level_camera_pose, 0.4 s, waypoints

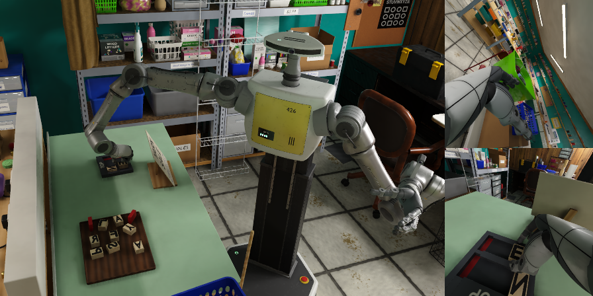R -410 1157 1683, -16 91 38, 92 0 40, 30, tips 13 19 134, 16 81 136, 7 49 68, -11 47 60. L 494 731 897, -92 -12 -37, -33 -24 91, 104, tips 9 10 133, 25 -112 135, 6 -113 135, -11 -113 131. Base. Camera 1199, 3 53 85, 100 -6 0
R397789671484591538592500540030t500500500i500500500m500500500r500500500 L623683474408488463467476591104t500500500i500500500m500500500r500500500 B500500500

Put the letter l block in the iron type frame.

R398779661478592532586503550033t499498501i500503500m500499511r500497510
